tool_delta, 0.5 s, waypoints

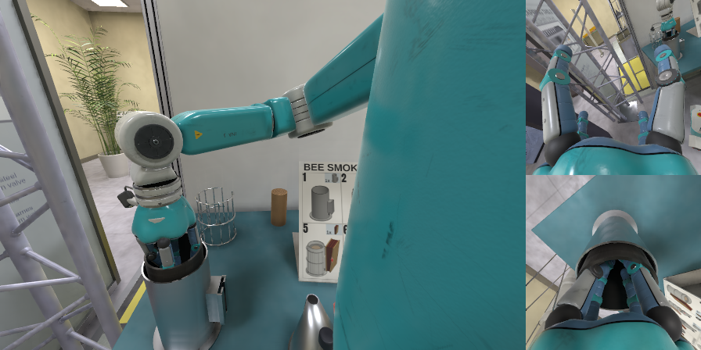R -149 253 248, 0 100 0, 94 0 33, 19, tips 0 -6 127, 17 0 130, 0 26 131, -18 0 130. L -441 -15 -332, -7 14 99, 96 -26 11, 126, tips 0 73 123, 73 0 123, 0 -73 123, -73 0 123. Base. Head -60 20. Camera 407, 0 34 94, 100 0 0

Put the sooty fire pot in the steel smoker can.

R500500524500499501607t500411481i577500479m500571475r425500479 L500500500 B500500500
